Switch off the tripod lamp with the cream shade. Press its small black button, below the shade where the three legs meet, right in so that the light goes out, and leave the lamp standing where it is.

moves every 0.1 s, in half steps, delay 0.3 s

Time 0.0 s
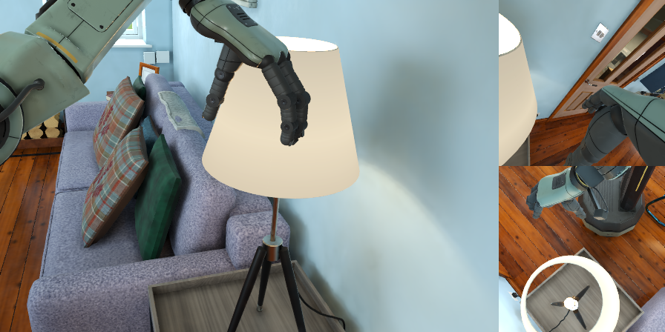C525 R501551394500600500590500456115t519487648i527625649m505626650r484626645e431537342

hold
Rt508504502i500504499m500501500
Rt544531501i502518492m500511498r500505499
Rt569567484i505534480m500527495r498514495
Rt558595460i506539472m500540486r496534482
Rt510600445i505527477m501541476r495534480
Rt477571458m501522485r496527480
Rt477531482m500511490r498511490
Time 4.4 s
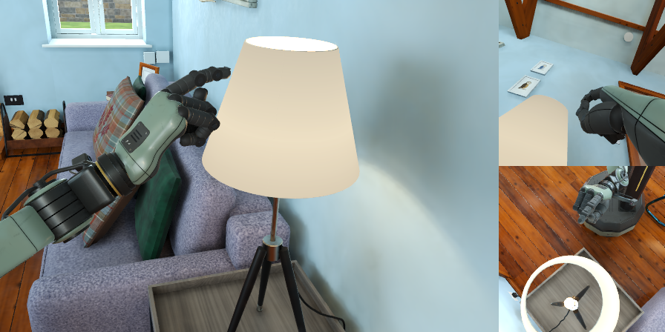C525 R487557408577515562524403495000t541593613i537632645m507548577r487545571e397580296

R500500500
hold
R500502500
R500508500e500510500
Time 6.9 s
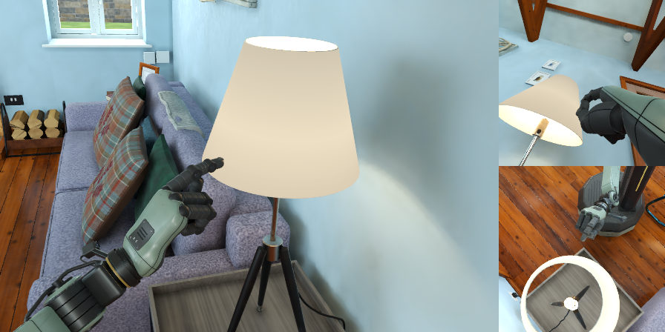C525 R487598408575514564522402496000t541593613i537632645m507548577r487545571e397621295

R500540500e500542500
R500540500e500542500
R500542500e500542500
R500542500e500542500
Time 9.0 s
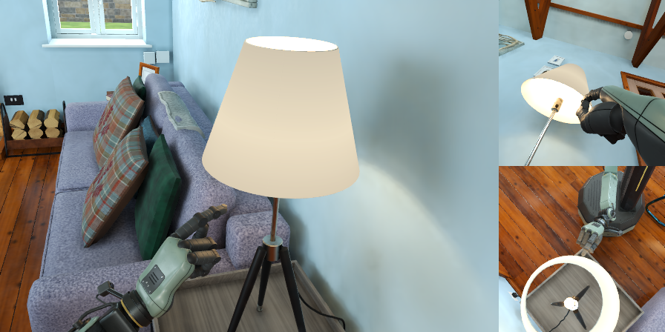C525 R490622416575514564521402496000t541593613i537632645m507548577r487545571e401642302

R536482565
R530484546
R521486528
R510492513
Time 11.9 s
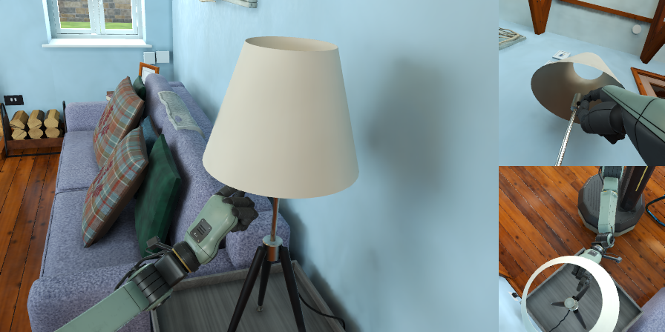C525 R504617442575515564523403496000t541593613i537631646m507548577r487545571e417622331

R455520419
R455512419499500498500
R456506421
R466504436
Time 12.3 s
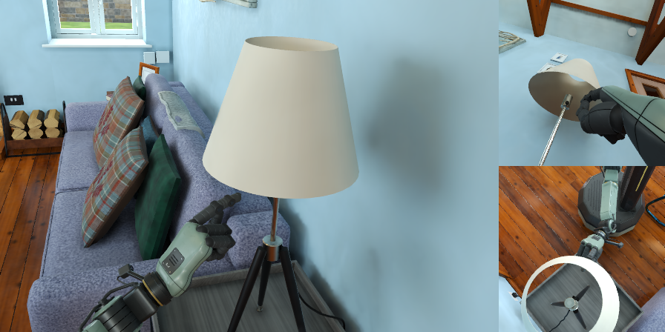C525 R494623425575515564523403496000t541593613i537631646m507548577r487545571e407636313

R477500455
R488500477
hold
R500500500
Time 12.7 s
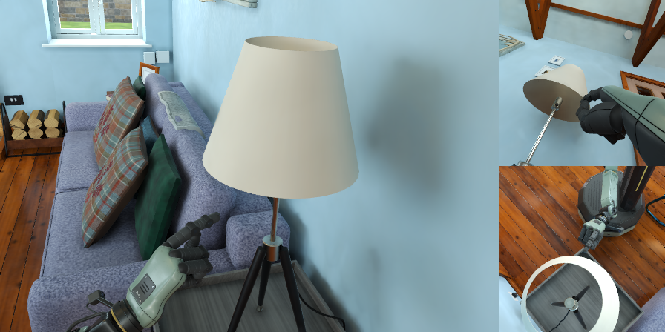C525 R485624409575515564522403496000t541593613i537631646m507548577r487545571e397645294

hold
hold
hold
hold
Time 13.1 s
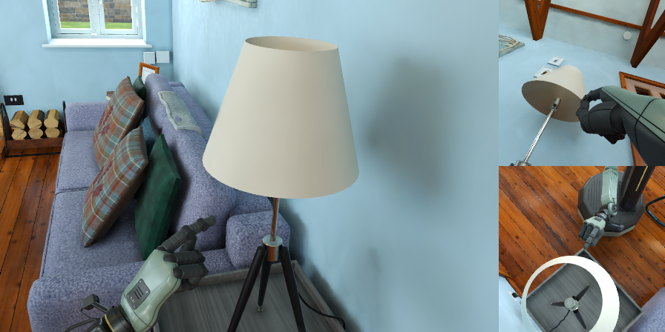C525 R484625408575515564522403496000t541593613i537631646m507548577r487545571e396646293

hold
hold
hold
hold
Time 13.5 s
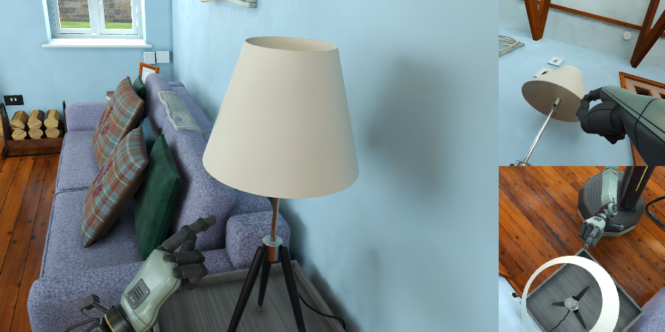C525 R484625408575514564522403496000t541593613i537631646m507548577r487545571e396646293

hold
hold
hold
hold
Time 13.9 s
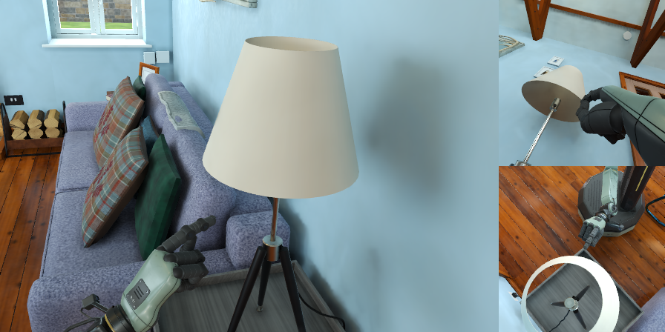C525 R484625408575514564522403496000t541593613i537631646m507548577r487545571e396646293

done
